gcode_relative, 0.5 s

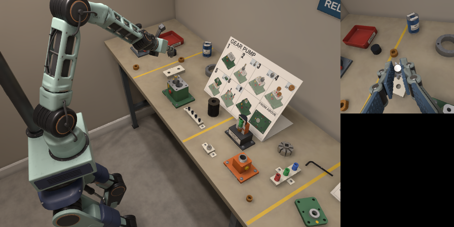R 588 383 1059, 59 53 -61, 66 -75 -1, 15. Base. Camera 200 -762 1805, 21 67 -71, 93 -36 -6

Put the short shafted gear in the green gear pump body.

G91 G1 X-3.1 Y-62.2 Z25.5 A1.1 B-1.1 C6.1 S0.0
